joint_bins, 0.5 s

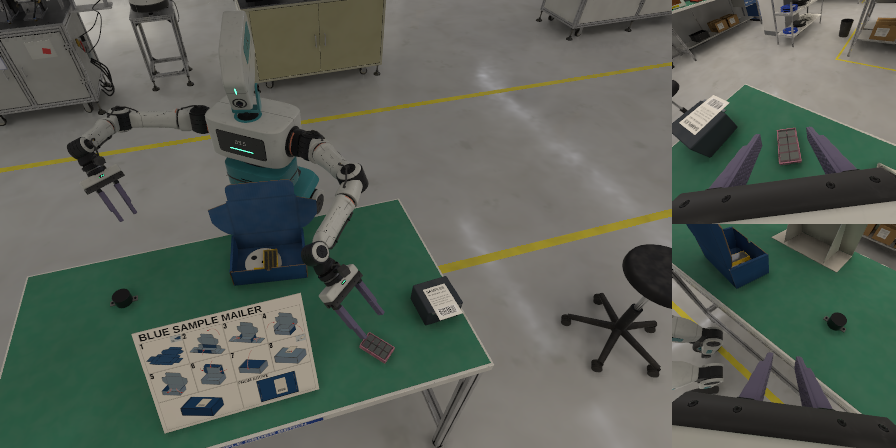R joints 98 66 -83 91 -62 78 -43, 514 -264 144, 19 54 -82, 94 -34 0, 40. L joints 112 52 -123 59 -117 78 87, 581 666 119, 15 70 -69, 98 -22 0, 82. Torso joints 255. Base. Camera 1193 831 1182, -63 -28 -72, -39 92 -1

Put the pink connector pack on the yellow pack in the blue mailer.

128 128 128 128 128 128 128 80 93 120 131 93 131 96 126 163 128 128 128 128
